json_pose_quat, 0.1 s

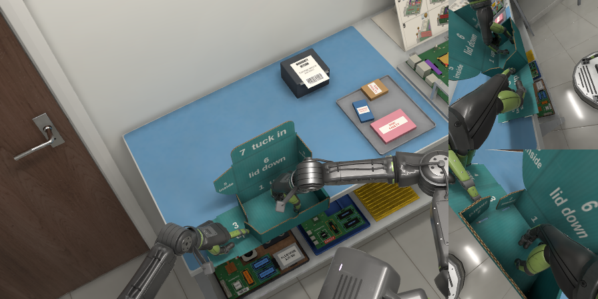R 485 31 872, -16 -12 -98, 80 56 -20, 31, tips 14 24 124, 24 70 126, 6 70 125, -10 40 66, -22 39 59. L 398 255 867, -5 9 -100, -46 88 10, 0, tips 32 -82 89, 25 -142 98, 6 -40 64, -10 -37 59, -22 -37 55. Base. Camera -195 181 2231, 56 -1 -83, -20 -97 -13
{"right": {"position": [0.485, 0.031, 0.872], "rotation": [0.044, -0.460, -0.882, 0.093], "gripper": 0.031, "thumb": [0.014, 0.024, 0.124], "index": [0.024, 0.070, 0.126], "middle": [0.006, 0.070, 0.125], "ring": [-0.010, 0.040, 0.066], "little": [-0.022, 0.039, 0.059]}, "left": {"position": [0.398, 0.255, 0.867], "rotation": [0.012, 0.240, -0.970, -0.047], "gripper": 0.000, "thumb": [0.032, -0.082, 0.089], "index": [0.025, -0.142, 0.098], "middle": [0.006, -0.040, 0.064], "ring": [-0.010, -0.037, 0.059], "little": [-0.022, -0.037, 0.055]}, "base": [0.000, 0.000, 0.000]}

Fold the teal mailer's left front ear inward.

{"right": {"position": [0.483, 0.030, 0.863], "rotation": [0.047, -0.459, -0.881, 0.103], "gripper": 0.039, "thumb": [0.015, 0.024, 0.124], "index": [0.027, 0.086, 0.127], "little": [-0.021, 0.039, 0.059]}, "left": {"position": [0.412, 0.231, 0.866], "rotation": [0.011, 0.215, -0.975, -0.047], "index": [0.022, -0.146, 0.093]}}
